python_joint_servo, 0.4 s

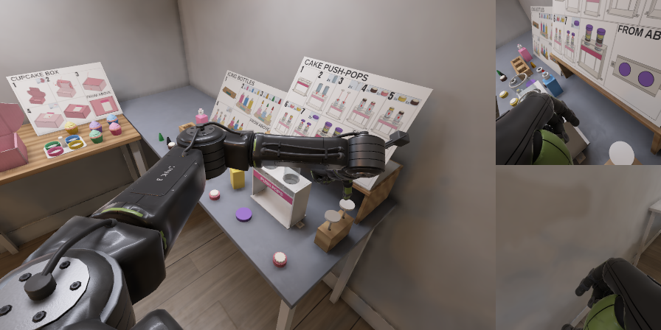R joints 42 78 -35 114 40 -77 117, 519 -453 1048, 57 20 -80, 32 -95 0, 26, tips 15 18 124, 15 75 126, 6 43 74, -10 40 66, -21 39 59. L joints 81 33 -82 94 43 -100 123, 591 195 983, 25 -13 -96, -46 -89 0, 40, tips 15 -8 124, 15 -84 125, 6 -44 74, -10 -40 66, -21 -39 60. Torso joints 432. Base. Head 42 38. Camera 88 56 1415, 59 53 -61, 67 -75 0
right.servo_j([0.739, 1.365, -0.619, 1.994, 0.695, -1.348, 2.037])
right.gripper.move(0.026)
right.move_thumb(0.015, 0.018, 0.124)
right.move_index(0.015, 0.075, 0.126)
right.move_middle(0.006, 0.043, 0.074)
right.move_ring(-0.010, 0.040, 0.066)
right.move_little(-0.021, 0.039, 0.059)
left.servo_j([1.420, 0.583, -1.433, 1.633, 0.754, -1.749, 2.146])
left.gripper.move(0.040)
left.move_thumb(0.015, -0.008, 0.124)
left.move_index(0.015, -0.084, 0.125)
left.move_middle(0.006, -0.044, 0.074)
left.move_ring(-0.010, -0.040, 0.066)
left.move_little(-0.021, -0.039, 0.060)
torso.move(0.432)
base.move(0.000, 0.000, 0.000)
head.move(0.730, 0.658)

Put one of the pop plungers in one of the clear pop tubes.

right.servo_j([0.741, 1.364, -0.618, 1.997, 0.696, -1.352, 2.036])
left.servo_j([1.457, 0.487, -1.484, 1.527, 0.808, -1.769, 2.063])
left.gripper.move(0.041)
left.move_index(0.014, -0.084, 0.125)
left.move_little(-0.021, -0.039, 0.059)
head.move(0.728, 0.658)
